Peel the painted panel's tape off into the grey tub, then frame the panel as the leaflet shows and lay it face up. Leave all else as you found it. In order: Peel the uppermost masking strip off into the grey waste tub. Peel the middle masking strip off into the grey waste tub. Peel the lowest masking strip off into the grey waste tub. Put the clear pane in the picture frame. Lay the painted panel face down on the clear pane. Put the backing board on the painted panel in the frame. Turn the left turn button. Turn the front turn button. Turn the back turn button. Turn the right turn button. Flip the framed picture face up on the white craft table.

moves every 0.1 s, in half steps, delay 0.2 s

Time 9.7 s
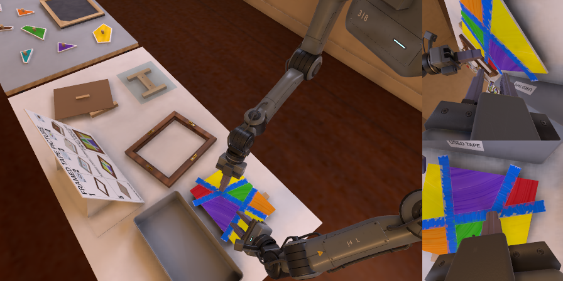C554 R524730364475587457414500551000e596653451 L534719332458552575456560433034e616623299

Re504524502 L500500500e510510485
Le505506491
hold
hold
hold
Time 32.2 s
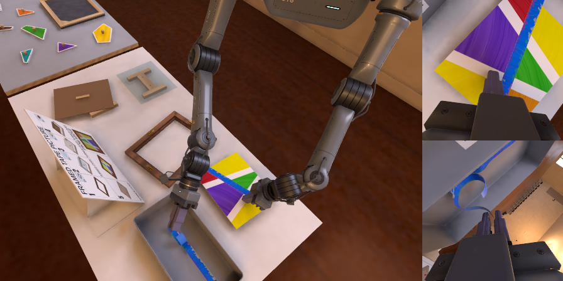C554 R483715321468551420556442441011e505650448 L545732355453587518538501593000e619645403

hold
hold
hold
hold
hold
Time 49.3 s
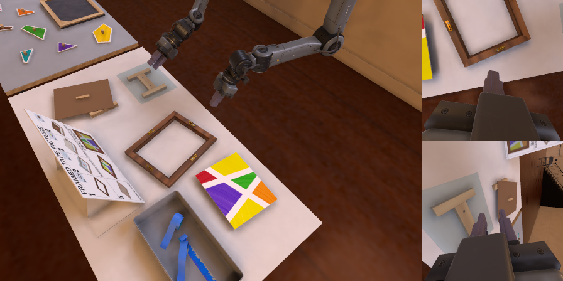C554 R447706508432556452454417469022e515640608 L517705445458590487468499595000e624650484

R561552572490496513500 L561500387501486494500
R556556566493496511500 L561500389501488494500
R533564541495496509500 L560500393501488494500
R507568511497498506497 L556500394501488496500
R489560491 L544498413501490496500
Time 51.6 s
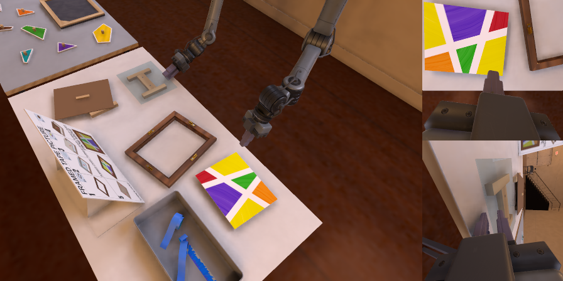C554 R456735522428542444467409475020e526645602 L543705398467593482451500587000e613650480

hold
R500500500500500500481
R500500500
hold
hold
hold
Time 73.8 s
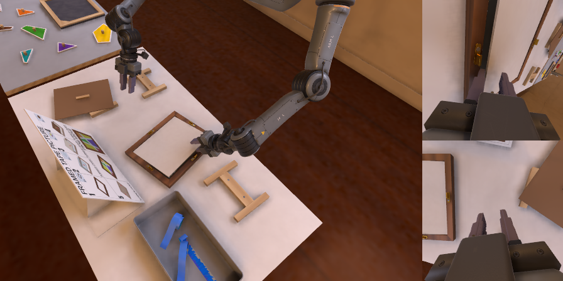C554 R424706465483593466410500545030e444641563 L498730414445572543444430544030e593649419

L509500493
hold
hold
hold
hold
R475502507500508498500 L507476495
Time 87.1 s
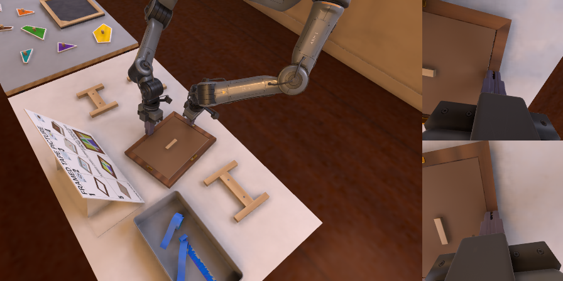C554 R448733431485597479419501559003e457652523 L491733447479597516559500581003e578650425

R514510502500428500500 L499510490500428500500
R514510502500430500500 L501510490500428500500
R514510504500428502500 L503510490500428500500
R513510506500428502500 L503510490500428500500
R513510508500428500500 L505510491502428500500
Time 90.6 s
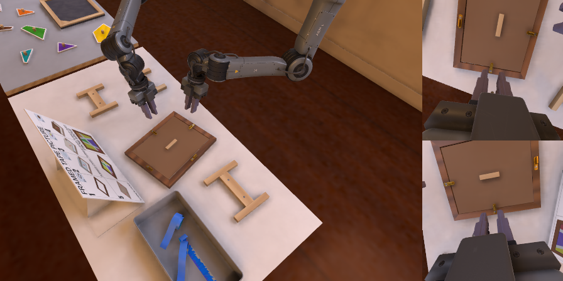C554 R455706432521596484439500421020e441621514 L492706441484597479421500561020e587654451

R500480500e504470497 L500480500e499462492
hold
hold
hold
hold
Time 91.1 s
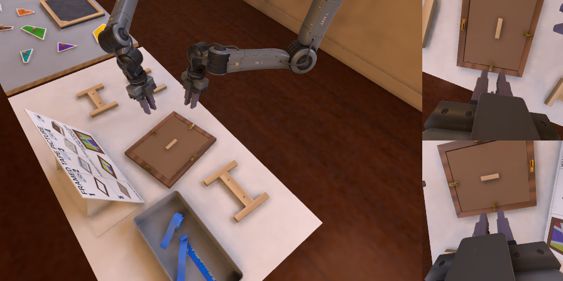C554 R454699432521596484439500421020e442613513 L492700440484597479421500561020e587644449

hold
B501502504
B504508514
B507517530
B510526545
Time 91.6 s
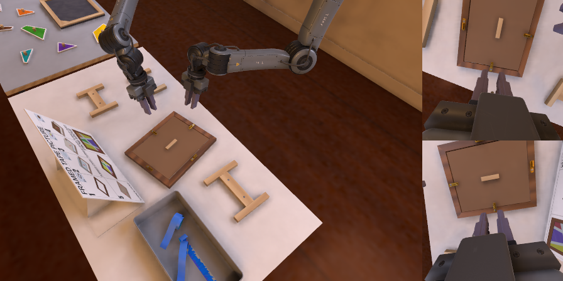C554 R455699431521597484440500420020e442613513 L493699440484597479420500560020e588644449

B512533556
B515537564
B517539569
B518538569
B518536564
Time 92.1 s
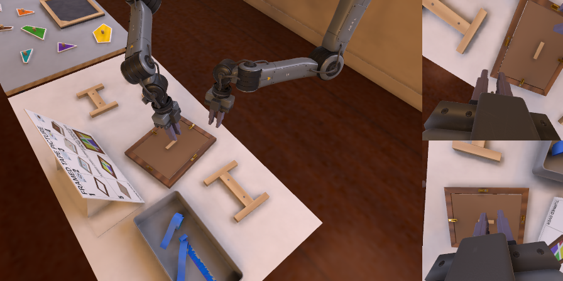C554 R485699397524596489457500410020e453613479 L520699413489597477410500543020e608644442

B516531556
B512525545
B508517532
B504508516
hold
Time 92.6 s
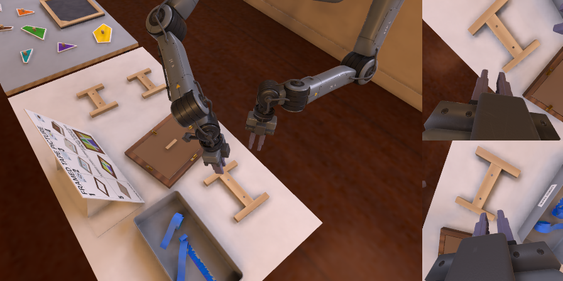C554 R523699366526596494477500403020e476613438 L554699390494597475403500523020e635645437

hold
hold
hold
hold
hold
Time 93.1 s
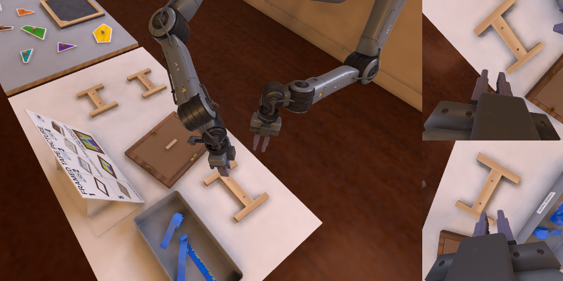C554 R525699365526597494479500402020e479613434 L556699389495597475402500522020e638644438

R498502502500504500500 L504500499
R491506511502518500500 L528502489
R483512524506538503500 L555504479498502500500
R473522539510560503500 L585506469496504501500
R464528548512576504500 L606508459496504501500
R459530551512582504500 L617508457496504501500
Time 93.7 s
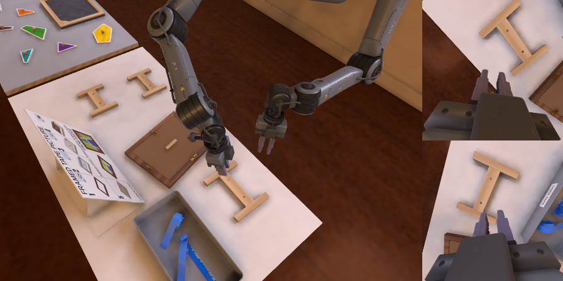C554 R524700367525597493469501405020e477615437 L560700387494596474402500522020e643645438

R459528553512584504500 L617508455496504501500e582490507
R459528555514584504500 L617508453496504501500e581482500
R459530553513586506500 L617508453496504499500e580478502
R459530555513586506500 L617508455496504501500e580472502
R461530555514584504500 L617508455496504501500e581468500
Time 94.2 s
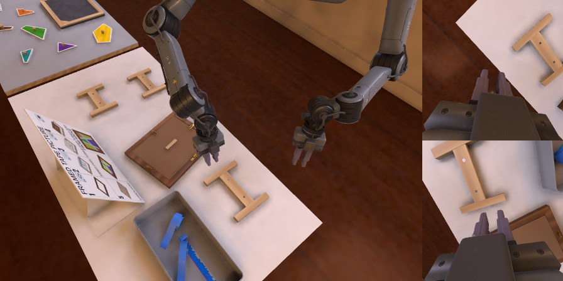C554 R513708382513599490410508458020e471622453 L593702375492595470403500526020e666643441

R461528555512584504500 L617508453496504501500
R461530553511584506503 L615506452496504501500
R465540550511574506500 L615506456496504501500
R475548539510558503500 L608506458496504499500
R485552522506534501500 L587506465496502499500
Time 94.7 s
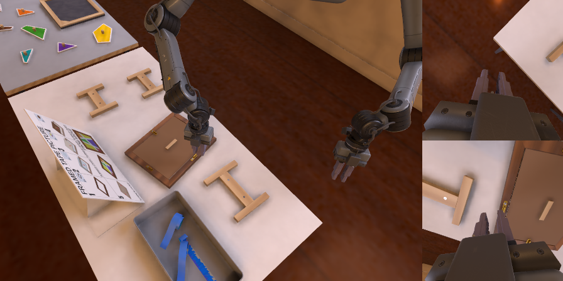C554 R502716395503600495405504530020e470627465 L622704363489594467404500529020e687634442

R493548507 L560504475
R498528500 L532502488498500500500
R500508500
hold
hold
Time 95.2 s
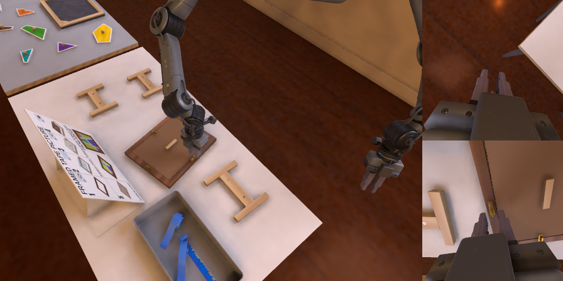C554 R498729402500600501422500562023e473630467 L646705354488593465405500532020e696628442

hold
hold
R500512500
R500524500
R502526498498500502500
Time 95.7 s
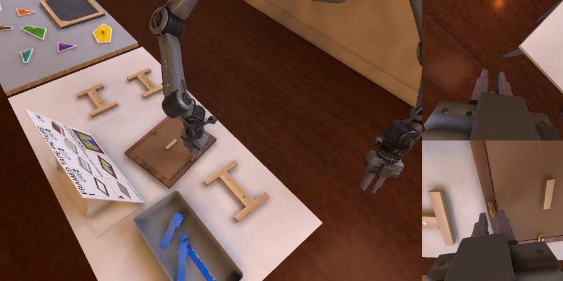C554 R498729402500600500422500562023e473630467 L646705354489593464405500532020e696628442

R502522498
R500514500
hold
hold
R500500500500500500477
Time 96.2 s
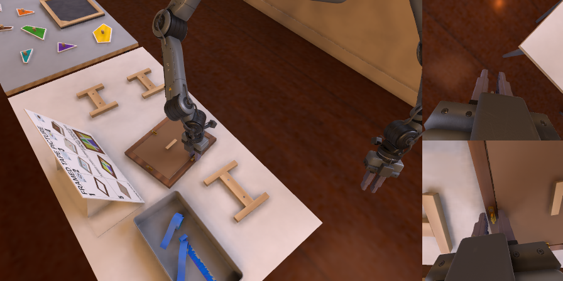C554 R498734402499600500421500562023e475631467 L646705354489593464405500532020e696628442

hold
hold
hold
hold
hold
hold
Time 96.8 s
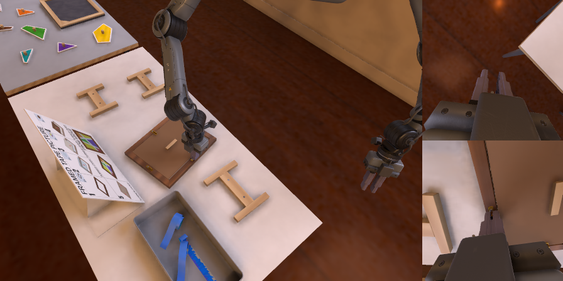C554 R498734402499600499421500562003e475631467 L646705354489593464405500532020e696628442

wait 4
R498500500
hold
hold
R498506500
R498510500500494500500
R496510501500470500500
R492510503500444500500
R489510505500432500500
R490510503502430500500e485480478
R490510501502430502500
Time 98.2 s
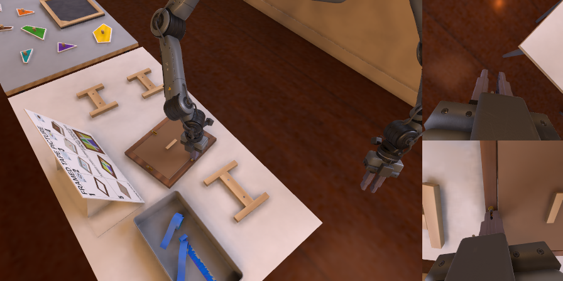C554 R497734402500600499410500543003e473630466 L646705354489593464405500532020e696628442

R490510501500430502500
R490510499500430500500
R490510499500428500500
R490510497500428502500
R491510495500430502500
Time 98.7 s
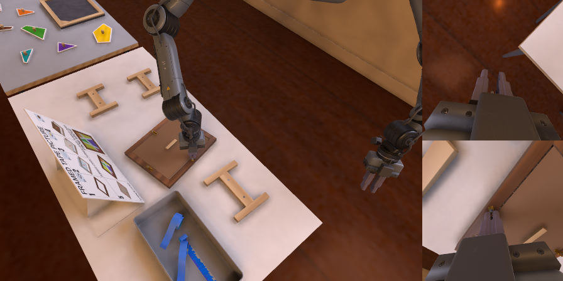C554 R495734403500600499402500479003e469625462 L646705354489593464405500532020e696628442

R491510495500430502500
R493510495500434502500
R495506495500458502500
R498500498500486502517
R498500500
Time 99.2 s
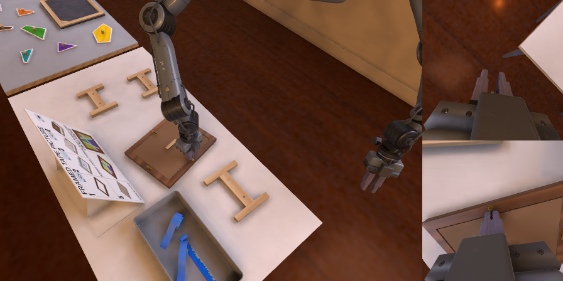C554 R493734402501600500435500424003e467621457 L646705354489593464405500532020e696628442

hold
hold
hold
hold
hold
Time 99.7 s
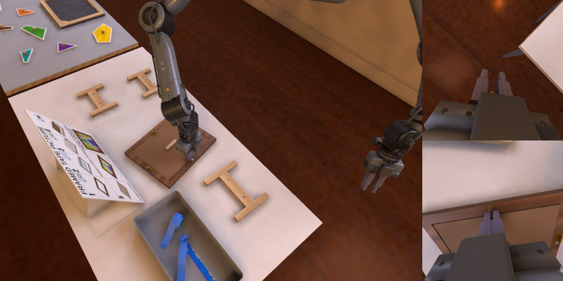C554 R492734401500600499439500421011e467620457 L646705354489593464405500532020e696628442

hold
hold
R500476500
R496450498
R471436490e467464502
R446438481
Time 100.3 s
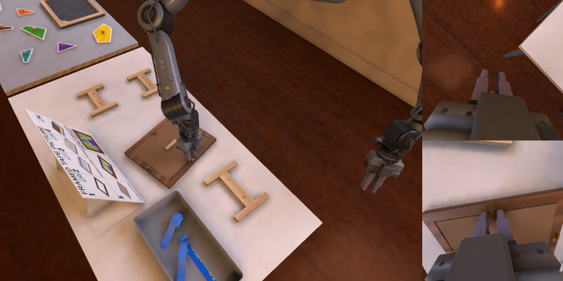C554 R493732401500600499440499420020e466619457 L646705354489593464405500532020e696628442

R419460469
R402484461
R394496460502502500500
R396500460500502500500
R412512466
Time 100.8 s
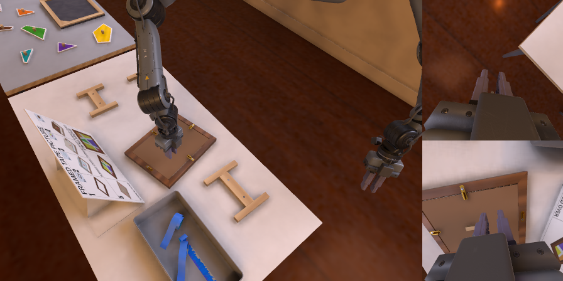C554 R473720394500600500439500420020e459611456 L646705354489593464405500532020e696628442

R433528475500502500500
R464542485
R489544494
R500528500
hold
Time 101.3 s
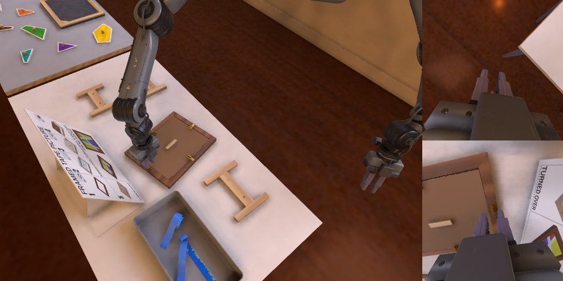C554 R455725387500600500438500421020e467612445 L646705354489593464405501532020e696628442

hold
hold
R502514502
R500526502
R500528500
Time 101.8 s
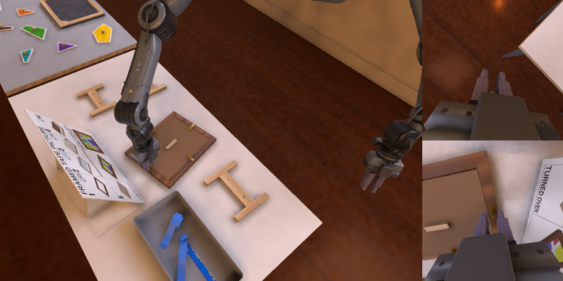C554 R454729387500600500438500421020e469613443 L646705354489593464405500532020e696628442

R500522498
R500512500
hold
hold
R498500500500498500480
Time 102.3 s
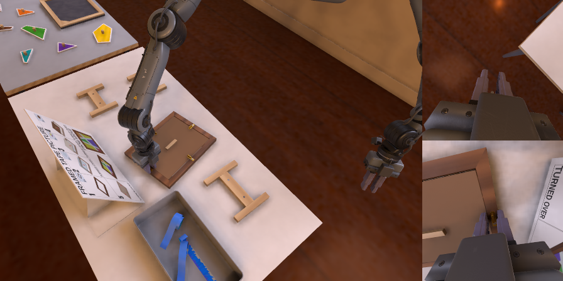C554 R455734387500600500438500421020e476616439 L646705354489593464405501532020e696628442

hold
hold
hold
hold
hold
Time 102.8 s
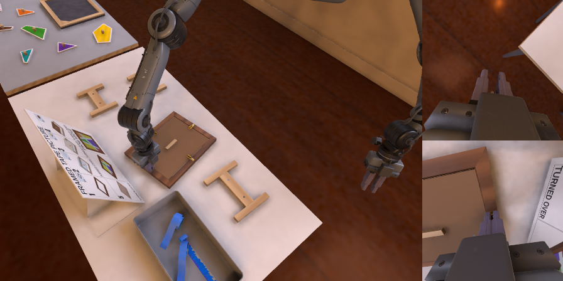C554 R454734387500600500439500421004e477616439 L646705354489593464405500532020e696628442

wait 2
R500504500
R502508502500496500500
R503510504500472502500
R505510507500444502500
R505510509500430500500
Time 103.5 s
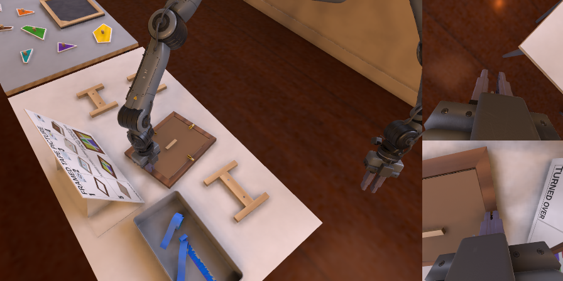C554 R455734387500600500442500419003e477616438 L646705354489593464405500532020e696628442

R503510510500428500500
R503510510500428502500
R501510510500428502500
R500510512500428500500
R498510512500428500500
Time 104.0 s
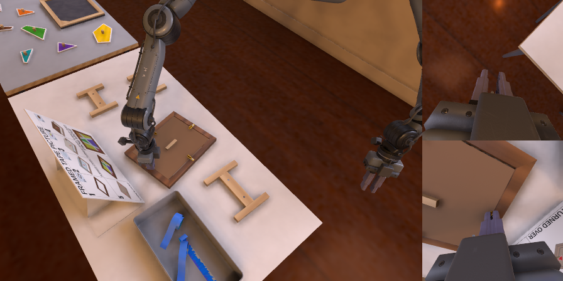C554 R455734389500600500501500400003e473614441 L646705354488593464405500532020e696628442

R496510512500428500500
R496510512500428500500
R495510509500428500500
R495510509500434502500
R495506507500458502500
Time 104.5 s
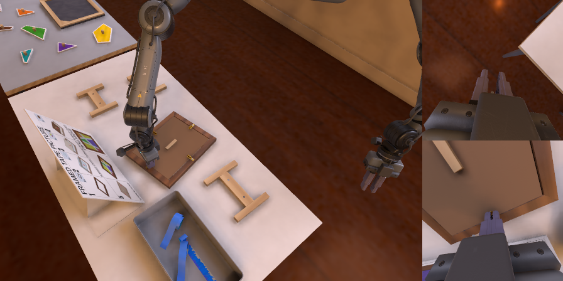C554 R454734391500600500562500422003e469611441 L646705354489593464405500532020e696628442

R497500506500484502517
R499500504
hold
hold
hold
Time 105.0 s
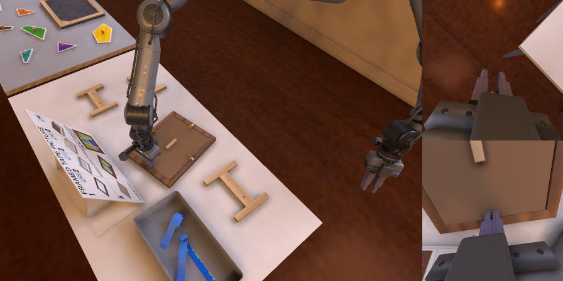C554 R454734392500600500580500440003e468609441 L646705354489593464405500532020e696628442

hold
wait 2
R500472500e473472505
R500444500
R496434499
R500444500
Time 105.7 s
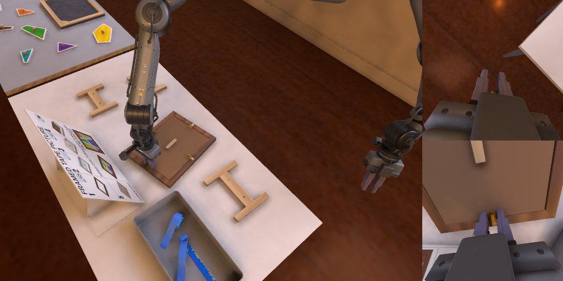C554 R454734393499600500580500440020e466607442 L646705354489593464405500532020e696628442

R502468498
hold
hold
hold
B500500497
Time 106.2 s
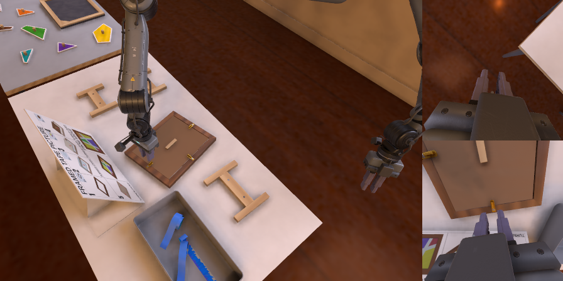C554 R454721392499600500580500440020e458598445 L646705354489593464405500532020e696628442

B500501490
R500500502 B501503481
B502505470
B503506460
B503507452
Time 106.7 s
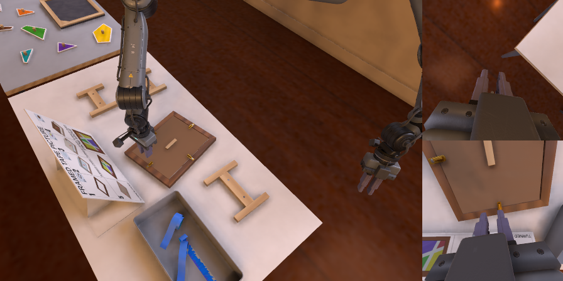C554 R452721396499600500578500438020e457598449 L642705352487593465406500534020e695628439

B503508444
B504510437
B505511431
B505511427
B505511424
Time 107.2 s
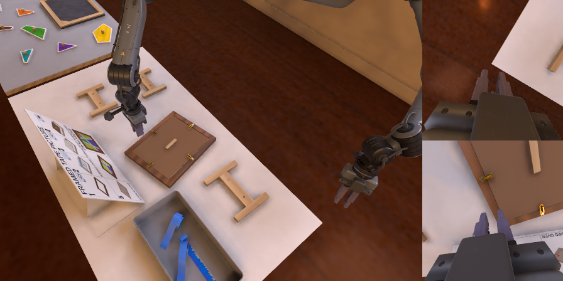C554 R439721425499600500562500422020e456598472 L615705340480593468416500554020e687628416

B505511422
B505512422
B505512423
B505511425
B505510429
